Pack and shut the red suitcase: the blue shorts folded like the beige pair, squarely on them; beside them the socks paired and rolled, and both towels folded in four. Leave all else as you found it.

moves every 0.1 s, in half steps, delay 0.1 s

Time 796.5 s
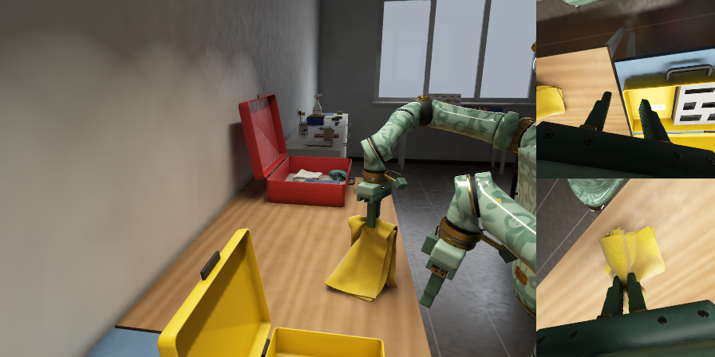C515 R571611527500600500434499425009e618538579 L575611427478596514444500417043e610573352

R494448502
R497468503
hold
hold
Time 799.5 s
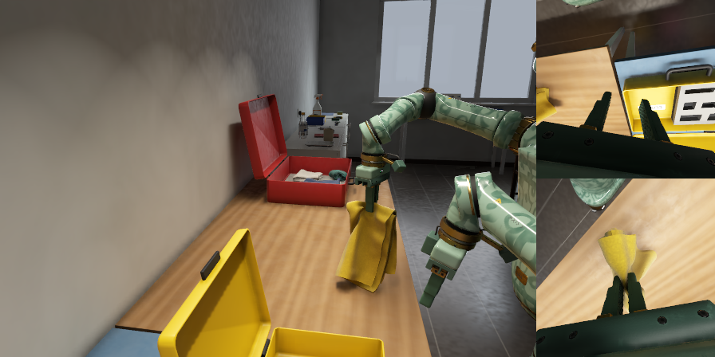C515 R570601528500600500434500425009e620533579 L575611427478596514444500417043e610573352

R500466557502490499500 L499488550508514506500
R500458570499488498500 L500486560509518508500e474524534
R499458568499488498500 L499486558509518508500
R498458567500488500500 L497486557509516508500
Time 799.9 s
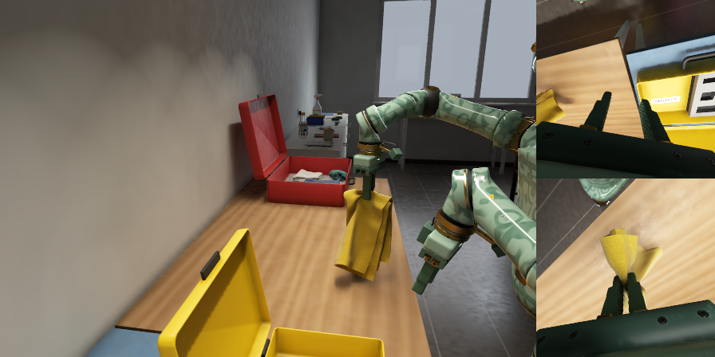C515 R569594539500600499439499421009e625532584 L575609437476595521436501423043e606575356

R496458565502486499500 L497486557509516508500
R498460567502486499500 L499486558509516508500
R499460568502488499500 L499486558509516508500
R501458567500488500500 L500486557509518508500
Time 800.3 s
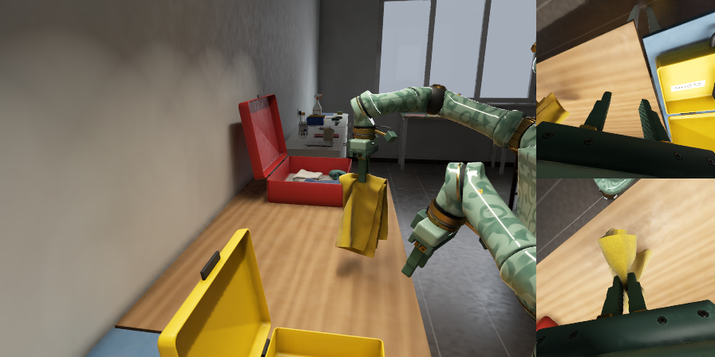C515 R568586554500600499447500415009e631531589 L574606449474592530427502431043e600579364

R499458565500488500500 L500486557510518510500
R498458567502486499500 L499484558510516510500
R498460567502486499500 L500484557511516507500e486522543
R498460567500488500500 L500486557511516507500
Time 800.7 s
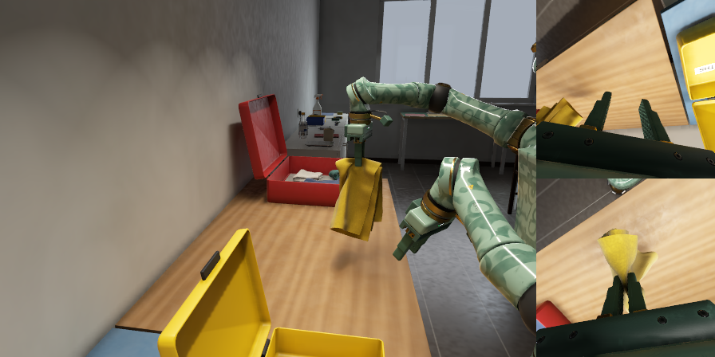C515 R568577568501600499455500411009e636530592 L573603462472588540419501441043e596582372

R498458567501488502500 L500486557509516508500
R499456565501486502500 L500484557510516510500
R500462562502488499500 L499486552509516508500
R500476538502492499500 L501492533507510505500
